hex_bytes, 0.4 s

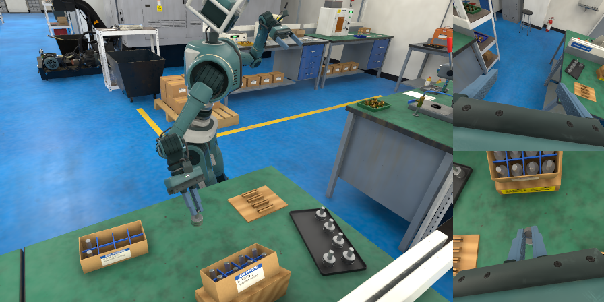R -66 587 645, 40 80 -44, -74 -1 -68, 13. L 339 239 1465, 62 48 -62, -72 4 -69, 110. Base. Camera 726, 2 51 86, 100 -4 0

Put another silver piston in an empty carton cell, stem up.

5C8BF76707427F2900FFF800800800800800800000800800800
